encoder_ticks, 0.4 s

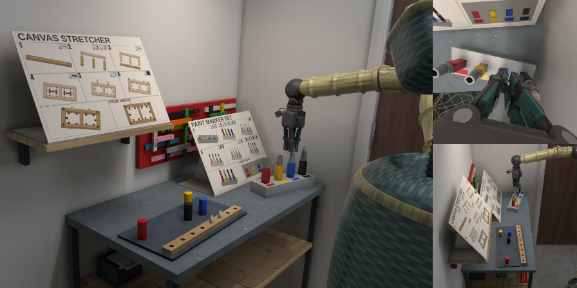R joints 145 48 22 82 -53 -77 18, 776 -560 970, -1 0 -100, -17 -99 0, 11. Torso joints 467. Base. Camera -167 715 1368, 71 -65 -25, -66 -75 5
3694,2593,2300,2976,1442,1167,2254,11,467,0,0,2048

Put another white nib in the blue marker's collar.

3690,2598,2307,2978,1436,1165,2258,23,467,0,0,2048
